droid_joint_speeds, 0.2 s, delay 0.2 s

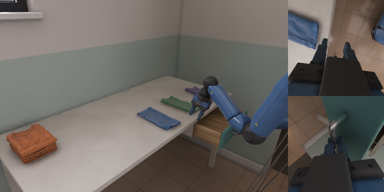R joints -11 -32 103 -45 -44 -44, 336 -279 707, 60 -39 -70, 76 -2 65, 12. L joints -22 12 110 -6 -106 -72, 513 67 902, 27 0 -96, -96 2 -27, 43. Torso joints 667. Base. Camera 53 1075 1484, 59 -70 -40, -76 -65 2

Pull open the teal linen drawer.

[-0.10, -0.06, 0.03, -0.06, -0.04, 0.13, 1.00, 0.01, 0.00, 0.00, 0.00, 0.00, 0.00, 0.55, 0.000, 0.000, 0.000, 0.00]
